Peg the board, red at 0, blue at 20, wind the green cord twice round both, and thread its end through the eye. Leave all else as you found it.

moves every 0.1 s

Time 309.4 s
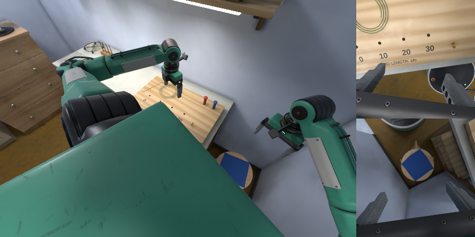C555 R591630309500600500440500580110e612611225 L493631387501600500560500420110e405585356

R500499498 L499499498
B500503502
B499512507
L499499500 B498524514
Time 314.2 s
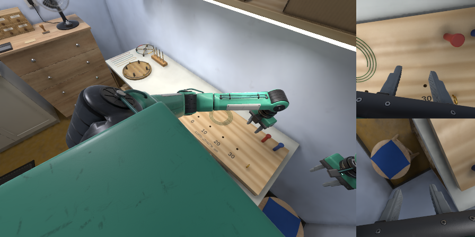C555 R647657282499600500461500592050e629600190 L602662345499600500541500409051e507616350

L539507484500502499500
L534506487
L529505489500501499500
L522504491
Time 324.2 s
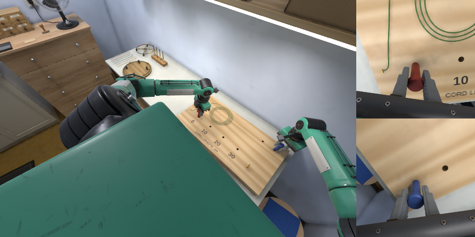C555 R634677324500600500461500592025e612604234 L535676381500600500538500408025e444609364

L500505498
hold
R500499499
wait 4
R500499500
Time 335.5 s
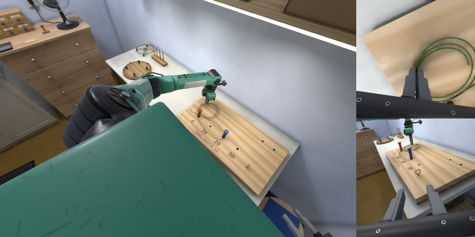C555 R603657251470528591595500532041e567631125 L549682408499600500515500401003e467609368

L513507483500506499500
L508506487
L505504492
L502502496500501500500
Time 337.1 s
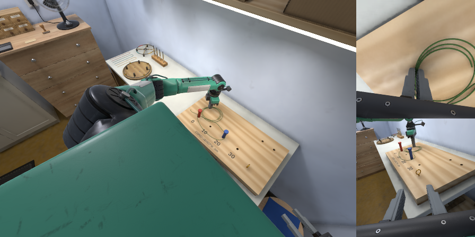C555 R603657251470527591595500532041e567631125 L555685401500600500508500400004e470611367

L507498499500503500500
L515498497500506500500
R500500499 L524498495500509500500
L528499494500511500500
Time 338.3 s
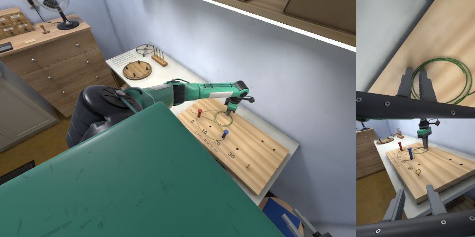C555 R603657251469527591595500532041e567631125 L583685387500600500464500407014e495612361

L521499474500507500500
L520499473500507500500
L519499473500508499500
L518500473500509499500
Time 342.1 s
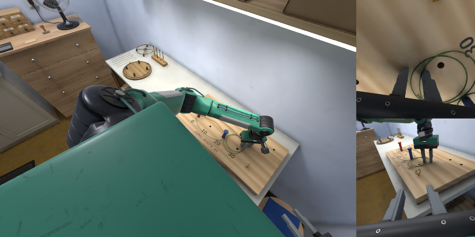C555 R603657251469527591595500532041e567631125 L595685331500600500400500509026e506615354

L491487504500492500500
L492480505499491500500
L493480507500489500500
L494485507500486500500
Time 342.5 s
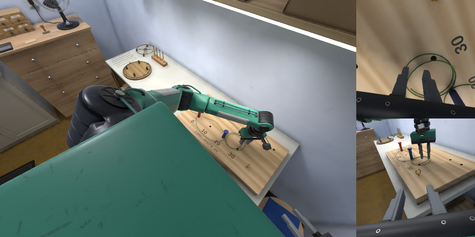C555 R603657251469527591595500532041e567631125 L592678333500600500400500496026e502614356

L495489507500483500500
L495491508500482500500
L495491509500481500500
L494491510500480500500e495498504
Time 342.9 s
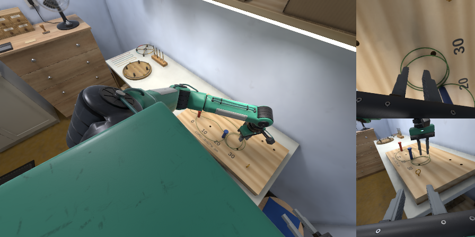C555 R603657251469527591595500532041e567631125 L590674336500600500404500471026e500614357

L494490511500480500500
L494490511500480500500
L494490511500480500500
L494490511501480500500
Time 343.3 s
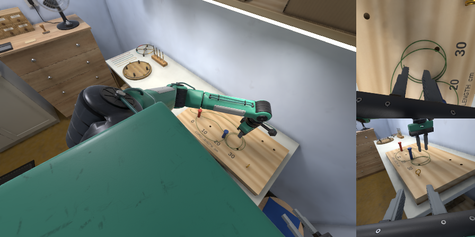C555 R603657251469527591595500532041e567631125 L588671341500600500417500444026e497613359

L494490511501481500500
L494490510500481500500
L494490510500481500500
L494490510500481500500
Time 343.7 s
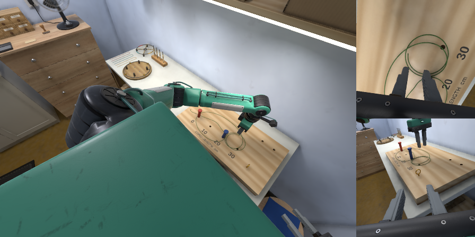C555 R603657251469527591595500532041e567631125 L586667345500600500436500423026e494614360

L495493508500486500500
L497496504500493500500
hold
R499499500
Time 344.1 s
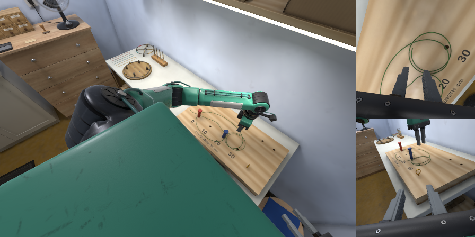C555 R603657251469527591595500532041e567631125 L585665347500600500446500416026e493614360

hold
L500504501500497499500
L501512502500491499500
L503519504500486500500
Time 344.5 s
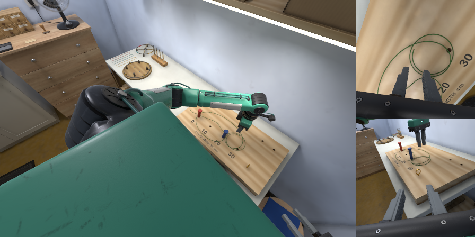C555 R603657251469527591595500532041e567631125 L586668348500600500453500412026e493615359

L504522505500484500500
L504523505500484500500
L503522503500486500500
L502521502500491499500
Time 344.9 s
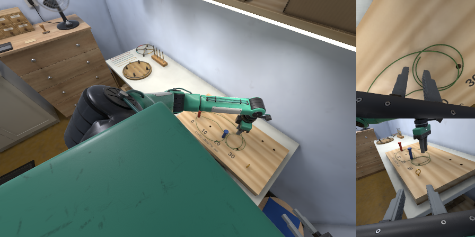C555 R603657251469527591595500532041e567631125 L588677350500600500471500404026e495619355

L500520501
L499517500501499500500
L499513500
L499508500
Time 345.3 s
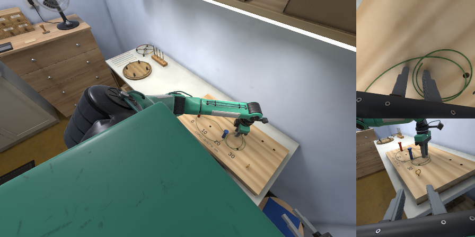C555 R603657251469527591595500532041e567631125 L588684350500600500475500403026e495621353

L499503500
hold
hold
L499500500500500500474
hold
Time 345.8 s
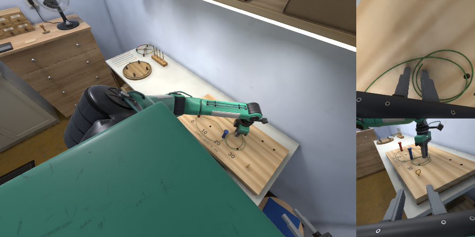C555 R603657251469527591595500532041e567631125 L588685350500600500475500403009e495621353

hold
hold
hold
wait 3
L497498496500497499500
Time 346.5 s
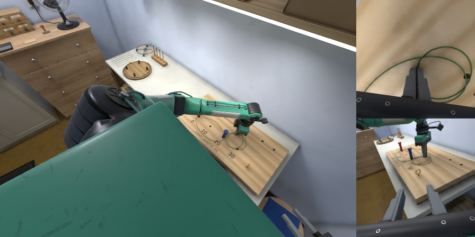C555 R603657251469527591595500532041e567631125 L588685350500600500475500403002e495621353

L494495487500492499500
L490491478500487500500
L485488473500484500500
L478489473500489500500
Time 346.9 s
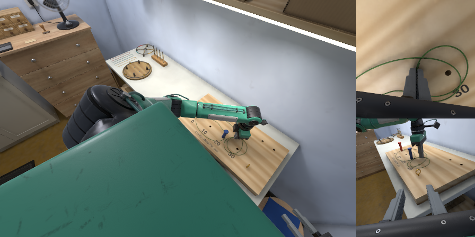C555 R603657251469527591595500532041e567631125 L583682341500600500493500400002e491624351

L471492477500500500500e478503504
L466494485499508500500
L464496493499510500500
L463498502499509501500
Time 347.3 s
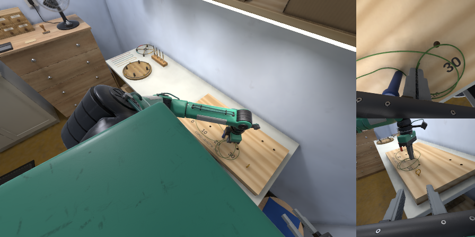C555 R603657251469527591595500532041e567631125 L570680336501600500484500401002e480625354

L463498509500508501500
L465499516500507500500
L467499519500506500500
L466500524
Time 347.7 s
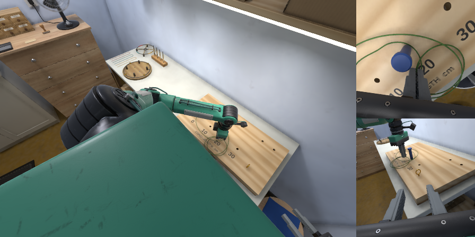C555 R603657251469527591595500532041e567631125 L556680342500600500475500403002e466621359

L464500530500499500500
L462500535500495500500
L462499536500494500500
L462499537500492500500
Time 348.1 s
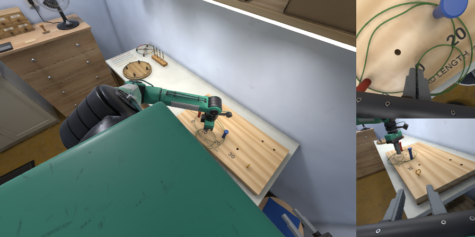C555 R603657251469527591595500532041e568631125 L541680357500600500481500402002e450613363

L462499537500490500500
L462500537500487500500
L461500537500485500500
L463500536500483500500
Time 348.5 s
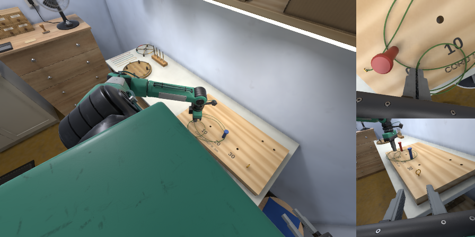C555 R603657251469527591595500532041e568631125 L527680370500600500497500400002e436604366

L466499533500482500500
L470499532500481501500
L474499532500481501500
L479499530500481500500
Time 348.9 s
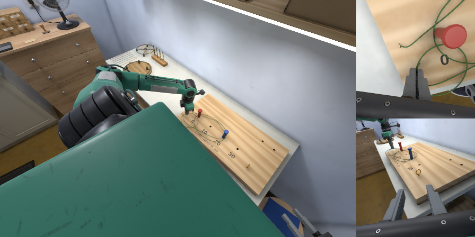C555 R604657251469528591595500532041e568631125 L513680386500600500527500404002e428596366

L483499527501481500500
L491499529501481500500
L499499534501482500500e510503503
L511499538500486500500
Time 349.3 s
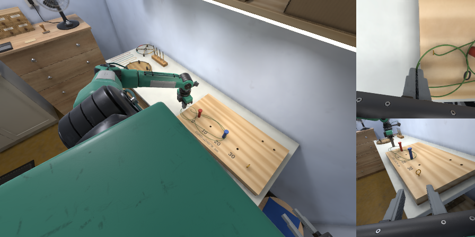C555 R604657251470528591595500532041e568631125 L511680400500600500551500414002e428595367

L523499538
L534500531500502500500
L541499524501511500500
L543499515501517500500
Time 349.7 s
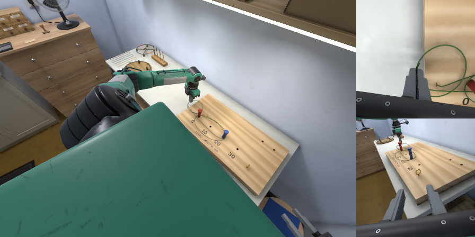C555 R603657251470528591595500532041e568631125 L522680411500600499549499413002e443603368

L541498507501519500500
L537499500501520500500
L533500496501520500500
L529500494501520500500
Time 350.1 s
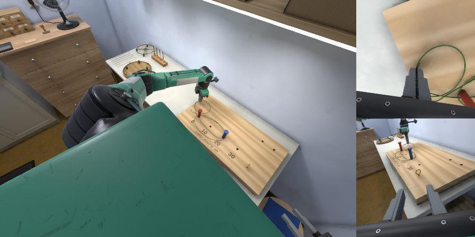C555 R603657251470528591595500532041e567631125 L538680413500600500523500403002e458606369

L527500493501519500500
L528501490500519500500
L529502488500519500500
L529503486500518499500
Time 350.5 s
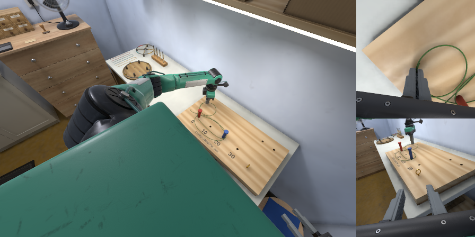C555 R603658251470528591595500532041e567631125 L551681408500600500492500400002e468608369

L528504485500517499500
L525505484500515500500
L520506486500512500500
L514506488500508500500
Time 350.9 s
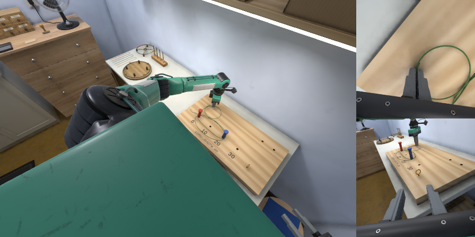C555 R603658251469527591595500532041e567631125 L560684403500600500474500403002e477610367

L510505491500504499500
L506503494500502499500
hold
hold
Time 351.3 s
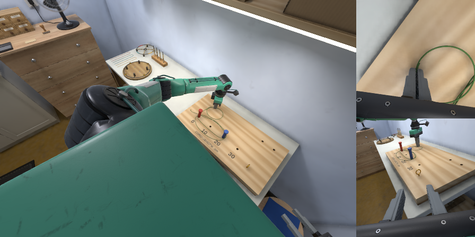C555 R603657251469527591595500532041e567631125 L564685401500600500470500405002e479611366

L500501499
hold
hold
hold
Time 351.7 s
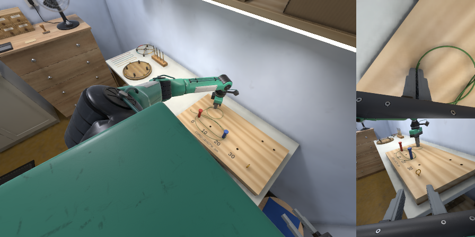C555 R603658251469527591595500532041e567631125 L564685401500600500470500405002e479611366

hold
hold
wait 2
L499500499500500500510
L500499499500500501500
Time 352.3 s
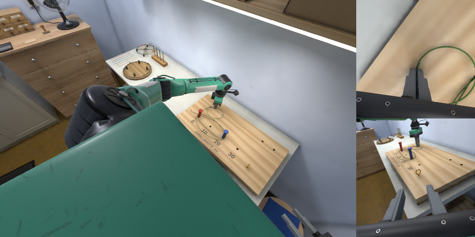C555 R603658251469527591595500532041e567631125 L564685401500600500470500405009e479611366

L505498495502502504500
L512498491503504507500
L518498485504507510500
L520498482505508512500
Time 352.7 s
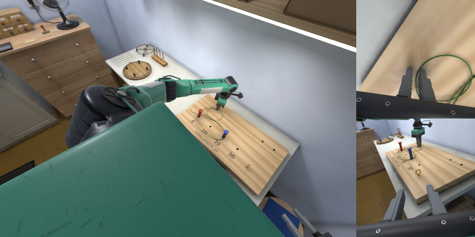C555 R603657251470528591595500532041e567631125 L568685398491600504465500407012e487610364

L518498483507509514500
L513498486508509515500
L514499486509508515500
L517499483509508515500
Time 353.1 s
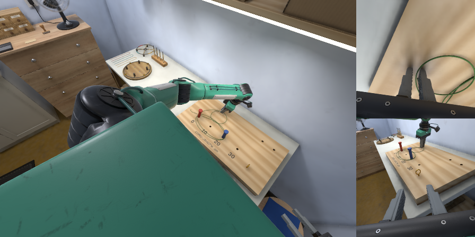C555 R603658251470527591595500532041e567631125 L573685393474596514454501411012e502609360

L521499478509509515500
L522499476508509514500
L522499474506508511500
L523499473505508507500
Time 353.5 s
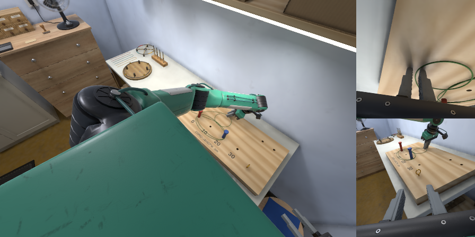C555 R603658251470527591595500532041e567631125 L583684383457585530443500418012e520608350

L522500473502507503500e525497481
L520500473500507501500e519498484
L520500473499507499500e516500484
L521500472500508499500e515500482
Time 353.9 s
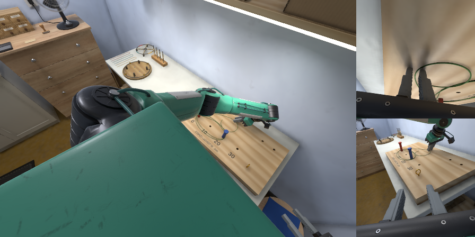C555 R603657251470527591595500532041e567631125 L592684373458583537434500424012e528607343

L520500471500508499500
L519500470500507500500
L518501471499507500500
L518501470499508499500
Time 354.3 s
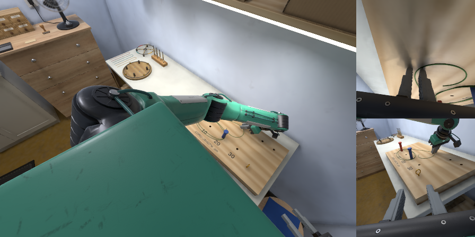C555 R603657251469527591595500532041e567631125 L600684362461582541427500432012e533608336

L517501469499508499500
L516501469499508499500
L515501470499507499500
L512501473498506499500
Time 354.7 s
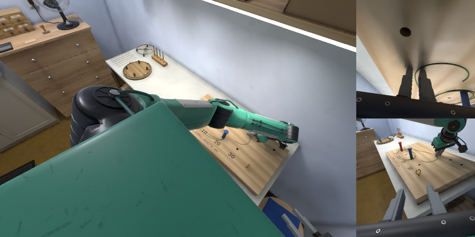C555 R603657251469527591595500532041e567631125 L607684350466582547420501440012e538608329

L509501478498505499500
L506501483498504499500
L503501490
hold
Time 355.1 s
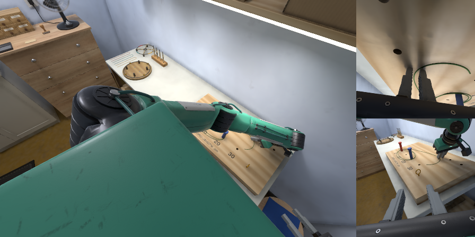C555 R603657251469527591595500532041e567631125 L610684343469582547416500445012e539608326

hold
hold
L500501494499502500500
L503501486500503500500
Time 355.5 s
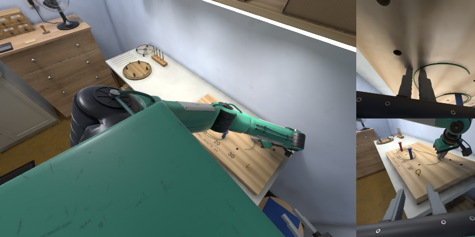C555 R603657252469527591595500532041e567631125 L610684342469583547416500446012e539609326

L505501478500505499500
L506501476499506499500
L505501478495506498500
L504502481492506497500
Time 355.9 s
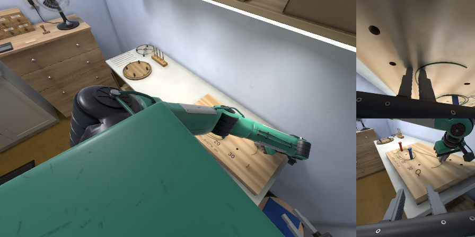C555 R603657251469527591595500532041e567631126 L613684334474583549412500452012e540609323

L502502488489507496500e492501514
L502503490485508495500
L501503491483508494500
L501503491483507494500
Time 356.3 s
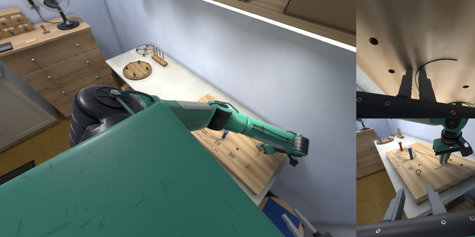C555 R603657251469527591595500532041e567631125 L614684331482591539408499461012e536610330

L500503492483508494500
L500502492483508495500
L499502493484508495500
L500501493485507495500
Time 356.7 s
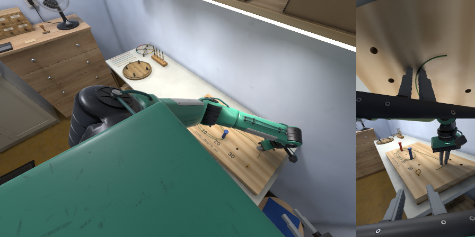C555 R603657251469527591595500532041e567631125 L615685327493598518404499471012e528613337

L499501496490505496500
L499500499
hold
hold
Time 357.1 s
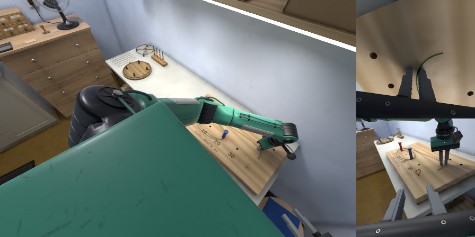C555 R603657251469527591595500532041e567631125 L615685326499600507403500477012e526614339

L500499497500501500500
L501499493
L501499491500502500500
L500499493
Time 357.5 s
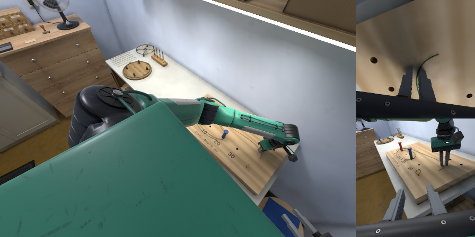C555 R603657251469527591595500532041e567631125 L616685324499600507402500479012e526614338

L499500496500501500500
L499500499
hold
hold
L500499497500501500500
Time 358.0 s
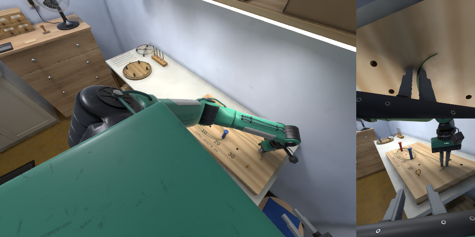C555 R603657251469527591595500532041e567631125 L616685323499600507402500480012e527614337

L500499493
L500500492500501500500
L500500494500501500500
L500500496
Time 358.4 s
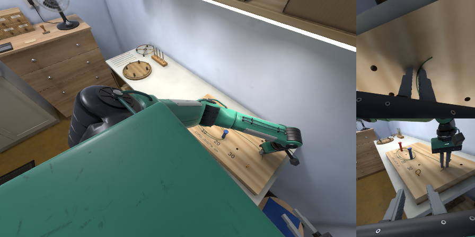C555 R603657251469527591595500532041e567631125 L617685320498600507402500481012e528614336

hold
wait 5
L498500501
hold
hold
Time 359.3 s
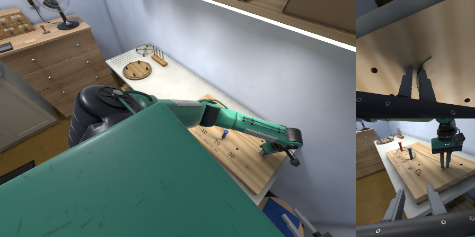C555 R603657252469527591595500532041e567631126 L617685320499600507402500481012e528614336

L498501500500500500488
hold
L497501500500500500500
hold
